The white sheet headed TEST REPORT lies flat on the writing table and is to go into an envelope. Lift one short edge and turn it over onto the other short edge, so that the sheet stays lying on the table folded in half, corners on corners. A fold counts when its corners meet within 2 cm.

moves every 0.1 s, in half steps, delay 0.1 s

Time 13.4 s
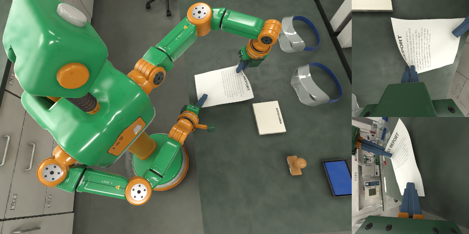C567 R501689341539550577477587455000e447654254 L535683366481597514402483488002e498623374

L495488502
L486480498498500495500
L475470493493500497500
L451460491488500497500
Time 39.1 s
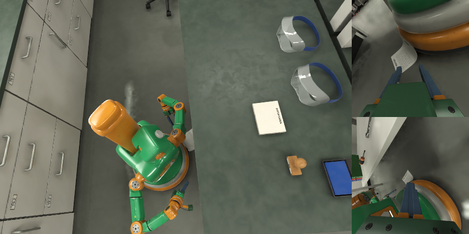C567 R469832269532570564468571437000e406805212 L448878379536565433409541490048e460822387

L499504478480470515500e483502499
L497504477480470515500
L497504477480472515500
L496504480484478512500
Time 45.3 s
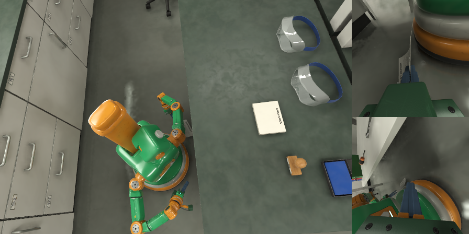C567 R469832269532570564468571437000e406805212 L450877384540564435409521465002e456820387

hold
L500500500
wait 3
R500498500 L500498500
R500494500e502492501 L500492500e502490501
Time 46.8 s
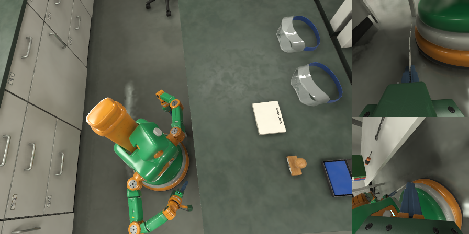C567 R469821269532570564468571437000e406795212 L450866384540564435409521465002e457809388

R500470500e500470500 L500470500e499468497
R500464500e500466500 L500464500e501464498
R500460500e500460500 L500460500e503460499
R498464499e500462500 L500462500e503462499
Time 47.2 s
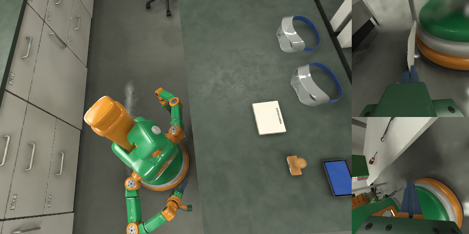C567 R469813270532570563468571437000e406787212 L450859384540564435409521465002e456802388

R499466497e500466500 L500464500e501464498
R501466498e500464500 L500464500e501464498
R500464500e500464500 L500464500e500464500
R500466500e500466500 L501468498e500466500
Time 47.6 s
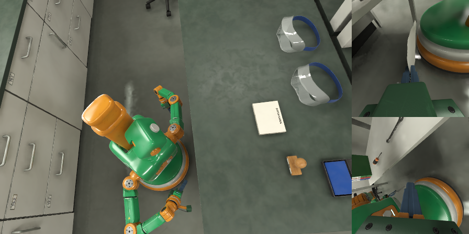C567 R469806269532570563468571437000e406779212 L450851384540564435409521465002e456794388

R500466500e500466500 L501466498e501466498
R500462500e500460500 L498460499e501460498
R498460499e500458500 L498458499e500458500
R498464499e500462500 L500462500e500460500
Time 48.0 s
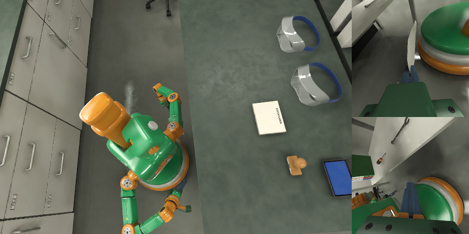C567 R469798270532570563468571437000e406772212 L450843384540564435409521465002e456786388

R500464500e500464500 L500464500e500464500
R501466498e502464501 L500466500e500466500
R501466498e500466500 L500466500e501466498
R500464500e500464500 L500464500e501464498
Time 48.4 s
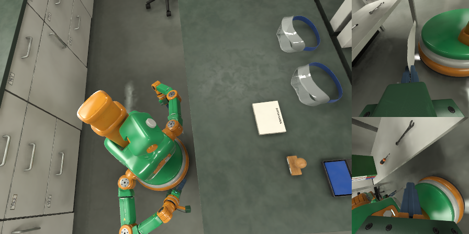C567 R469790269532570563468571437000e406764212 L450835384540564435409521465002e456779388

R500464500e500464500 L500464500e500462500
R498468499e500466500 L500466500e500464500
R498468499e500468500 L500466500e501468498
R500464500e500464500 L499464497e501464498
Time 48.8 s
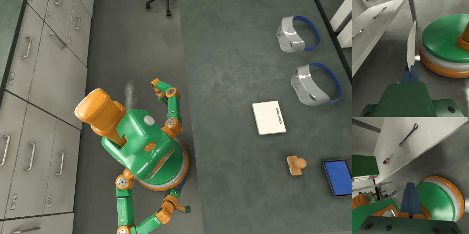C567 R469784269532570563468571437000e406756212 L450829384540564435409521465002e456771388

R500462500e502460501 L499462497e500460500
R501464498e500462500 L500462500e500462500
R499464497e500462500 L500462500e503464499
R498462499e500462500 L500462500e503462499
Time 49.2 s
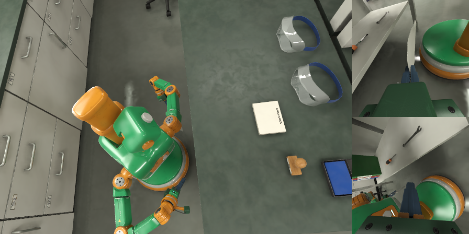C567 R469776270532570563468571437000e406749212 L450821384540564435409521465002e456763388

R500464500e500464500 L500464500e500464500
R500468500e502466501 L500466500e500466500
R501468498e500468500 L498468499e499466497
R498466499e500466500 L498466499e499464497
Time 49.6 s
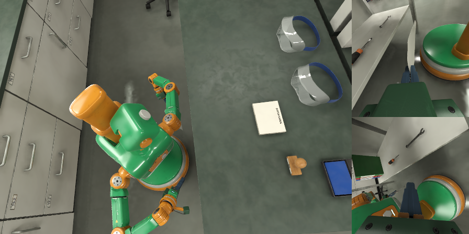C567 R469768270532570563468571437000e406741212 L450813384540564435409521465002e457756388

R498460499e500462500 L500460500e503460499
R500464500e500464500 L501464498e503464499
R501464498e502462501 L501462498e503462499
R500464500e500462500 L500462500e500462500
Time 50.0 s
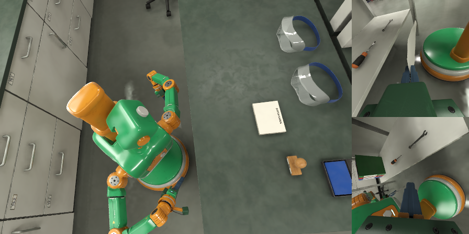C567 R469760269532570563468571437000e406733212 L450805384540564435409521465002e457748388

R498464499e500464500 L500464500e500464500
R498464499e500464500 L498464499e500464500
R501468498e500466500 L498468499e499466497
R501466498e502464501 L500464500e501464498
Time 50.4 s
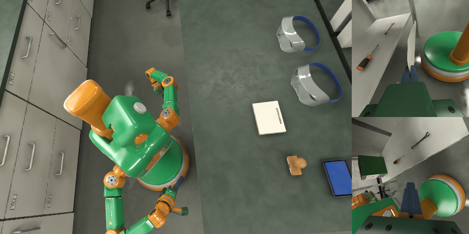C567 R469752270532570563468571437000e406726212 L450797384540564435409521465002e456740388

R500462500e500462500 L501462498e503462499
R498464499e500462500 L500464500e500462500
R498466499e500466500 L500466500e500464500
R499468497e500468500 L498468499e501468498
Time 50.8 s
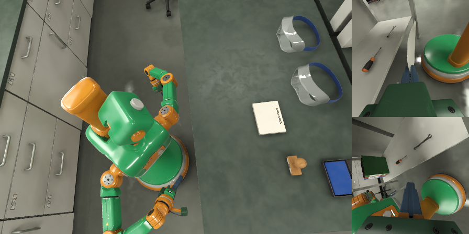C567 R469745270532570563468571437000e406718212 L450791384540564435409521465002e456733388

R501468498e502468501 L498468499e501468498
R500468500e502466501 L500466500e501466498
R500468500e500466500 L500466500e501466498
R498472499e498468499 L501472498e499468497
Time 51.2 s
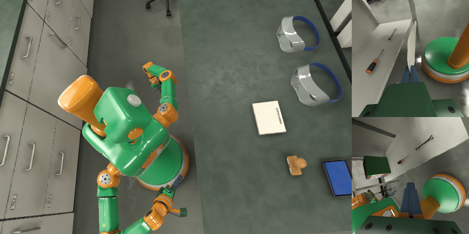C567 R469738269532570563468571437000e406711212 L450783384540564435409521465002e456726388

R499478497e498472499 L499478497e495472498
R498486499e500480500 L498484499e496480498
R500492500e500490500 Le499490497
L500496500
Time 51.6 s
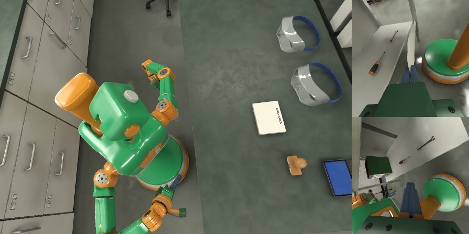C567 R469733270532570564468571437000e406705212 L450778384540564435409521465002e455720388

hold
R499500497
hold
hold
R500498500
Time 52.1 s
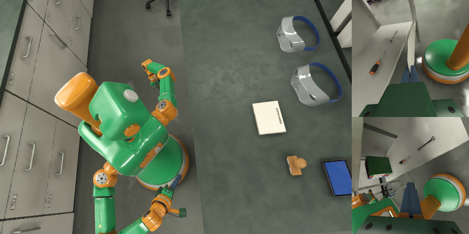C567 R469732269532570563468571437000e406705212 L450777384540564435409521465002e455720388

R500494500e502494501 L500494500e500494500
R498488499e500486500 L500486500e500486500
R499480497e500478500 L498480499e501478498
R499474497e500472500 L499474497e501472498
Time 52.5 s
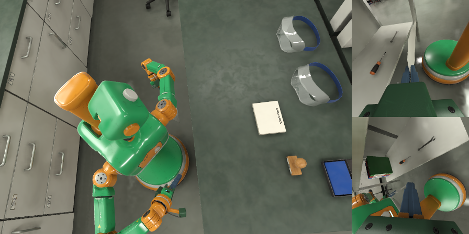C567 R469731270532570563468571437000e406704212 L450776384540564435409521465002e456719388

R500468500e502468501 L499468497e501466498
R500462500e502462501 L500460500e502460501
R500456500e502460501 L500454500e505458502
R499452497e502458501 L500452500e508458501
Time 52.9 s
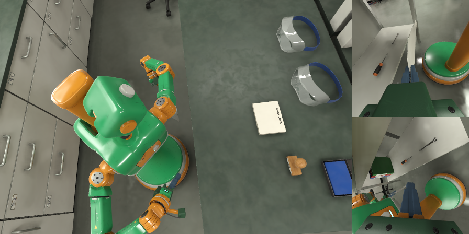C567 R469723270532570563468571437000e406697212 L450768384540564435409521465002e456712388

R499460497e502462501 L499460497e504464500
R500466500e500466500 L499464497e501466498
R500462500e500462500 L501462498e500462500
R498462499e500462500 L500462500e500460500
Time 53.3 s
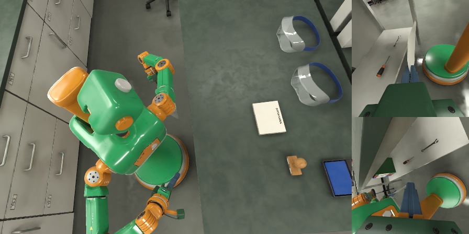C567 R469716269532570563468571437000e406689212 L450761384540564435409521465002e457704388

R499466497e500464500 L500464500e500464500
R501466498e500466500 L498466499e499464497
R500462500e502462501 L498462499e501462498
R498464499e500464500 L500464500e501464498
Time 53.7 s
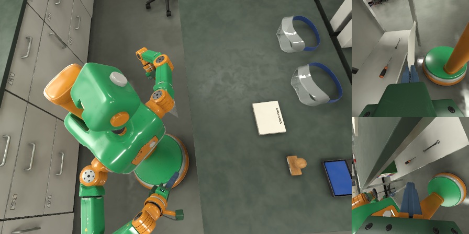C567 R469707269532570563468571437000e406681212 L450752384540564435409521465002e456696388

R498466499e500464500 L500464500e503464499
R501468498e500466500 L501466498e500466500
R501466498e500464500 L499464497e501464498
R498460499e500460500 L499460497e500460500
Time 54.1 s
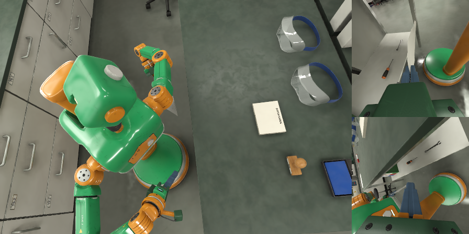C567 R469699269532570563468571437000e406674212 L450744384540564435409521465002e456688388

R498460499e500460500 L498462499e500460500
R498466499e500466500 L500466500e500464500
R501466498e502466501 L500464500e503466499
R501466498e502466501 L500464500e503466499
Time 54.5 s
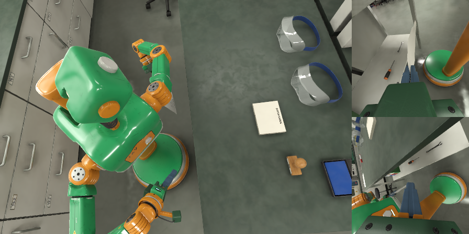C567 R469692270532570563468571437000e406666212 L450737384540564435409521465002e456681388

R499466497e500466500 L501466498e501466498
R498464499e500462500 L499464497e498462499
R498460499e500460500 L498460499e500460500
R498464499e502464501 L498462499e502462501
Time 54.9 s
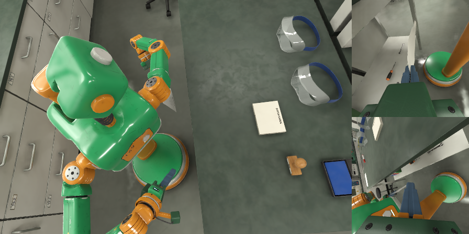C567 R469685270532570563468571437000e406658212 L450730384540564435409521465002e456673388

R501466498e502466501 L500466500e503466499
R501472498e500468500 L501470498e499470497
R499464497e500464500 L499464497e501464498
R498462499e500462500 L498462499e500462500
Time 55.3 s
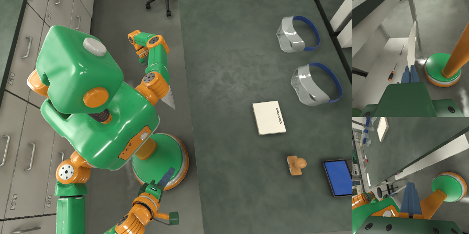C567 R469677270532570563468571437000e406651212 L450722384540564435409521465002e456666388

R498466499e500466500 L498464499e500464500
R500466500e502466501 L501464498e501464498
R501458498e502458501 L501458498e503458499
R499458497e500456500 L498458499e500458500
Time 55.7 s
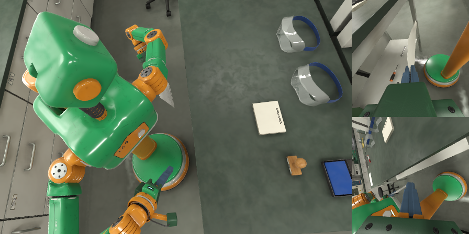C567 R469670270532570563468571437000e406643212 L450715384540564435409521465002e456658388

R499464497e500462500 L498464499e498462499
R498464499e500464500 L498462499e500462500
R498466499e500464500 L501464498e503464499
R499462497e500462500 L501462498e503462499
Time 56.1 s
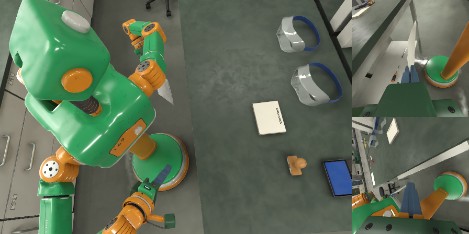C567 R469660270532570563468571437000e406635212 L450705384540564435409521465002e456650388

R501462498e500462500 L501464498e498462499
R500462500e502462501 L498462499e498460499
R498462499e500462500 L498462499e500462500
R499466497e500464500 L498464499e503464499
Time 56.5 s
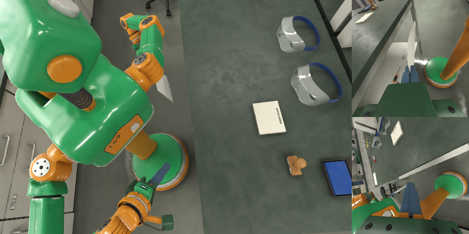C567 R469653270532570563468571437000e406627212 L450699384540564435409521465002e456642388

R499466497e500466500 L500466500e503466499
R499468497e500468500 L501468498e501468498
R498464499e500464500 L499464497e501464498
R500462500e500460500 L499460497e500460500
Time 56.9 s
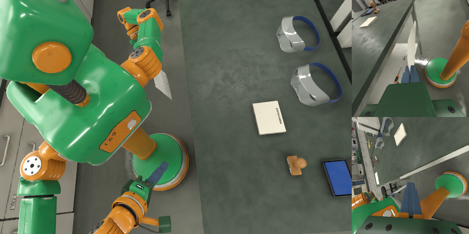C567 R469645269532570563468571437000e406620212 L450690384540564435409521465002e456635388

R499462497e500460500 L498462499e500460500
R499466497e500466500 L498466499e499464497
R499468497e500466500 L498466499e499466497
R500470500e500466500 L501468498e499466497
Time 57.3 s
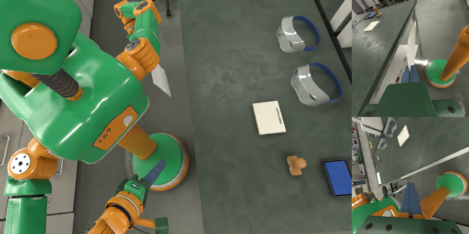C567 R469637269532570563468571437000e406612212 L450683384540564435409521465002e456627388

R498476499e498468499 L501476498e496470498
R499482497e498478499 L498482499e496478498
R499490497e500488500 L498488499e500488500
Le501494498
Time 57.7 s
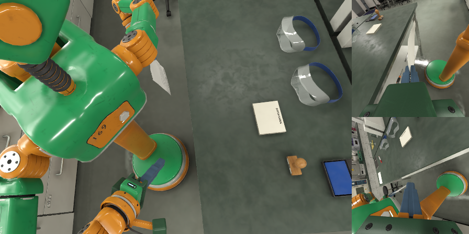C567 R469633270532570563468571437000e406606212 L450678384540564435409521465002e455621388

hold
hold
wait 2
R499498497 L498498499
R499490497e502492501 L498490499e502490501
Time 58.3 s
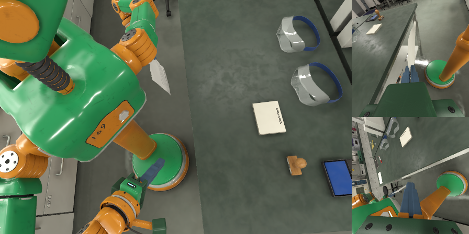C567 R469633270532570563468571437000e406605212 L450678384540564435409521465002e455620387

R499474497e502478501 L498474499e504476502
R498460499e504466500 L499458497e508464501
R498456499e502462501 L499456497e506460501
R500460500e502462501 L501460498e503462499
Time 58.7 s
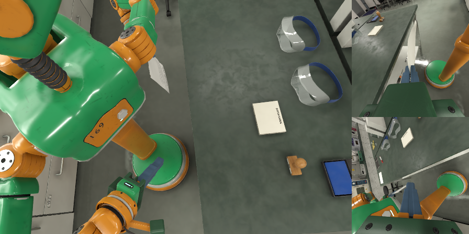C567 R469628269532570563468571437000e406601212 L450673384540564435409521465002e456616388

R501464498e502462501 L501464498e500462500
R499466497e500464500 L499464497e500464500
R499466497e500466500 L498466499e501466498
R498468499e500468500 L498466499e501466498
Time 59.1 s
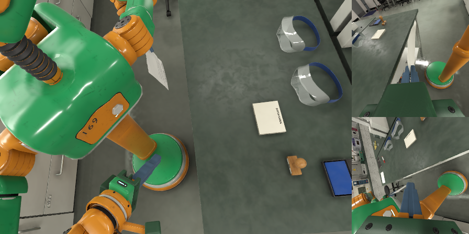C567 R469619270532570563468571437000e406593212 L450665384540564435409521465002e456608388

R498468499e500468500 L501468498e501466498
R499474497e498468499 L501474498e497468497
R499486497e498478499 L499486497e493480497
hold
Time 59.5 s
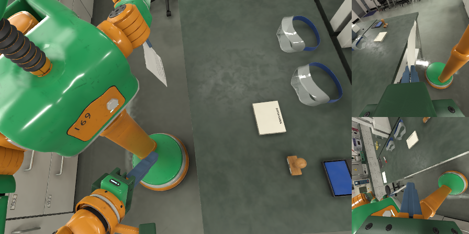C567 R469613270532570563468571437000e406586212 L450658384540564435409521465002e456601388

L498500499
hold
hold
hold
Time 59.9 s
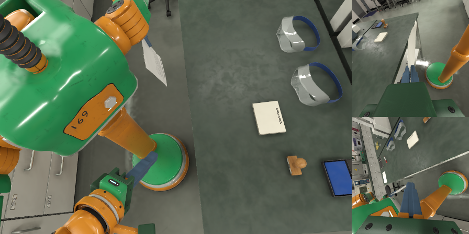C567 R469612270532570564468571437000e406585212 L450658384540564435409521465002e455600387

hold
hold
L510492487499504502500
L523482473499508502500
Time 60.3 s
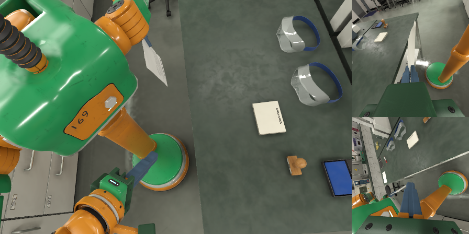C567 R469612270532570563468571437000e406585212 L450658384540564435409521465002e455600387

L542470455497510501500
L552464442496514500500
L558462434496516498500e602474478
L558464434495514496500
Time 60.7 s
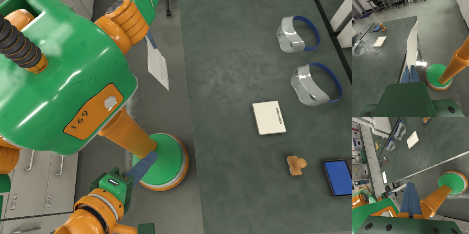C567 R469612270532570563468571437000e406585212 L457653377535565432406520471002e472595387

L559466437495514496500
L557470436496514494500
L556472433494514493500
R498500499 L557474431494512493500
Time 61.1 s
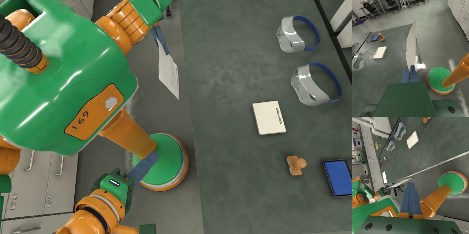C567 R469612269532570563468571437000e406585212 L468647365530564429405521479002e489587381

L557476431495512491500e542444460
L557478431496510489500e530440463
L557482431496510489500e523444462
L557484431497508488500e522450460
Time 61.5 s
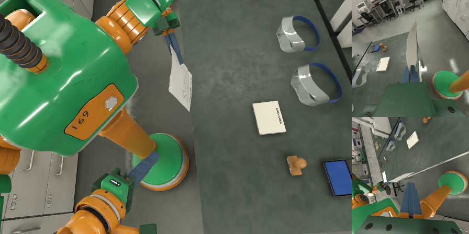C567 R470613269532570563468571437000e406585212 L482642349526560425404526487002e499575373

L555486431497508488500
L553486432497506488500
L542490444496504489500
L529492460497504492500
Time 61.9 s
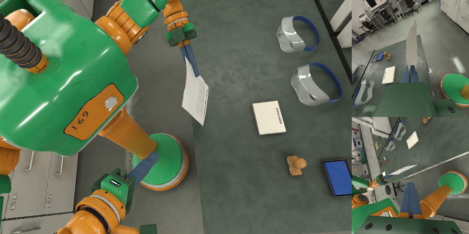C567 R470613269532570563468571437000e406585212 L493640336526557422406532492002e502565365

L514496478
hold
hold
L499500502501500498500
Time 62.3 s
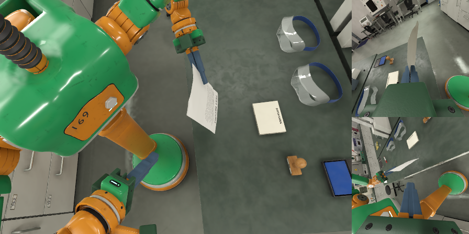C567 R470612269532570563468571437000e406585212 L499639329527555421407536494002e502562362

hold
hold
hold
L496498500
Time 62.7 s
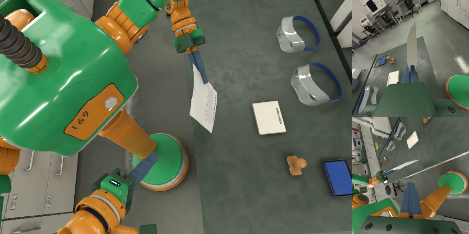C567 R470612269532570563468571437000e406585212 L499639329527555421407537494002e502562363

hold
hold
hold
hold
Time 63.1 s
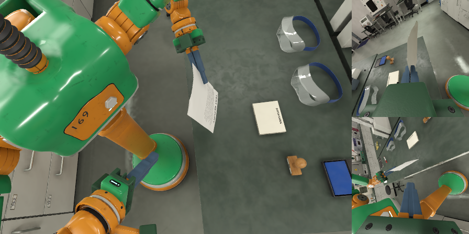C567 R470612269532570564468571437000e406585212 L499639329527555421407537494002e502562362

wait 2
R496502500 L498502499
R496510500e502512501 L498510499e501512498
R497522501e502524501 L496522500e501526498
R498536499e502536501 L496534500e501538498
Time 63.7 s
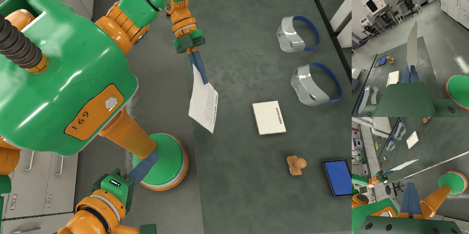C567 R469613269532570563468571437000e406586212 L499640329527555421407537494002e502563363

R498546499e500542500 L498546499e500546504
R496548498e498544499 L498548499e499546506
R496542500e500540500 L497542501e498542504
R496540500e500538500 L496540500e499538502
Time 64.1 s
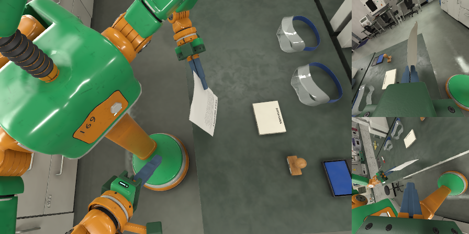C567 R470622269532570564468571437000e406594212 L499649329527555421407537494002e502572363

R496538500e502536501 L496538500e500538500
R498536499e502536501 L498534499e499536497
R498536499e502538501 L498536499e499538497
R497540501e502540501 L498540499e500540500
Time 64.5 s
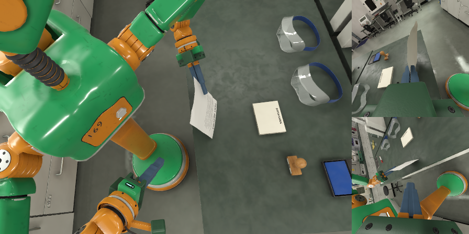C567 R469631269532570563468571437000e405602212 L499657329527555421407537494002e502580364

R496538500e500540500 L496538500e500540500
R496536500e502538501 L496536500e501538498
R496536498e502536501 L497536501e501536498
R498538499e502536501 L498536499e500538500
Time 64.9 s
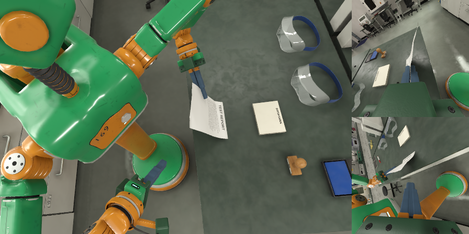C567 R469639269532570563468571437000e405610212 L499666329527555421407537494002e502589363

R498534499e502534501 L498534499e498534499
R497534501e502536501 L497534501e499536497
R496530500e503536499 L497530501e501534494
R496520500e503528499 L496520500e501524492
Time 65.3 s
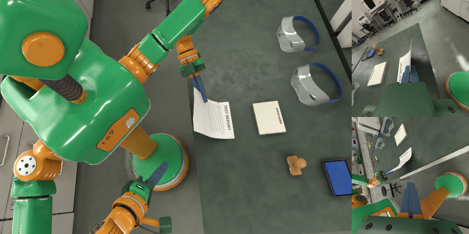C567 R470646269532570563468571437000e406618212 L499673329527555421407537494002e502596363

L496508498
R498502499
hold
hold
